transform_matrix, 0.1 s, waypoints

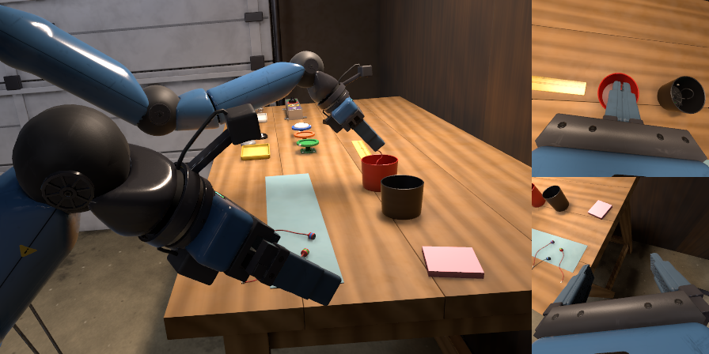R 529 -232 152, 71 30 -64, 39 -92 0, 94. L 810 307 103, 64 -13 -76, -20 -98 0, 3. Camera 477 -613 377, 9 94 -33, 99 -12 -8
right matrix: 0.592 0.390 0.706 0.529 0.253 -0.921 0.296 -0.232 0.765 0.003 -0.644 0.152; gripper: 0.094
left matrix: 0.741 -0.196 0.642 0.810 -0.148 -0.981 -0.129 0.307 0.655 0.001 -0.756 0.103; gripper: 0.003

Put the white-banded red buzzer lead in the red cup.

right matrix: 0.591 0.392 0.705 0.530 0.256 -0.920 0.297 -0.232 0.765 0.005 -0.644 0.152
left matrix: 0.808 -0.188 0.558 0.822 -0.153 -0.982 -0.110 0.303 0.569 0.004 -0.822 0.052; gripper: 0.000
